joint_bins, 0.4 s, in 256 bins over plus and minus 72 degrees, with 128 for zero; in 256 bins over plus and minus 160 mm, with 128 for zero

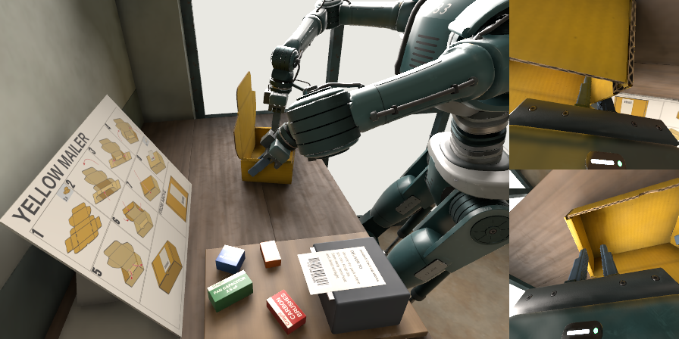R joints 92 28 -108 101 -98 71 -107, 459 -88 896, 12 1 -99, -4 100 0, 24. L joints 77 31 -111 113 -156 76 -75, 484 102 858, 67 3 -74, -6 100 -1, 12. Torso joints 412. Base. Camera 314 782 1296, 20 -82 -53, -97 -22 -3

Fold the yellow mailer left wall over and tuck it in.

128 128 128 128 128 128 128 56 125 127 127 125 125 127 129 18 128 128 128 128
